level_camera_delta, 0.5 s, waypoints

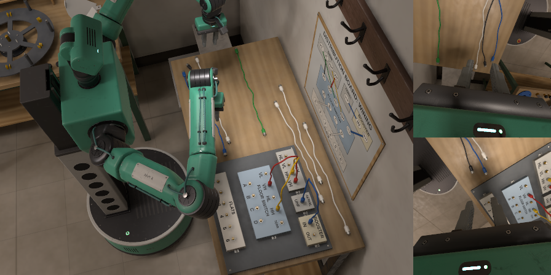R -94 1270 806, 7 100 -2, 99 -7 -14, 32. L -99 1271 1152, -13 99 -3, -94 -13 -30, 32. Base. Camera 1542, -7 87 49, 100 9 0

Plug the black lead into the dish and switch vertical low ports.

R484659534438490510500 L419655570559481517500 B500500500
